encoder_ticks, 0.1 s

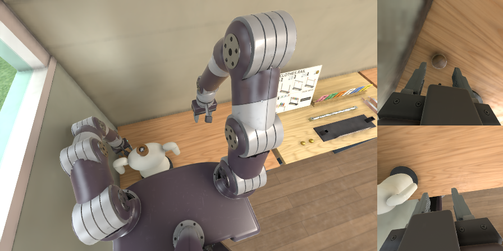R joints -1 19 1 133 0 25 0, 362 -181 443, 3 0 -100, 2 -100 0, 48. L joints 15 84 22 59 1 16 4, 459 294 75, 0 0 -100, 34 -94 0, 58. Torso joints 885. Base. Camera 7 -17 1043, 48 -13 -87, -27 -96 0
2032,2267,2065,3558,2050,2329,2049,48,2217,3000,2294,2715,2055,2231,2097,58,885,0,0,2048

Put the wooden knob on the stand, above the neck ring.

2032,2267,2065,3558,2050,2330,2050,48,2218,3007,2293,2709,2054,2228,2096,58,884,0,0,2048
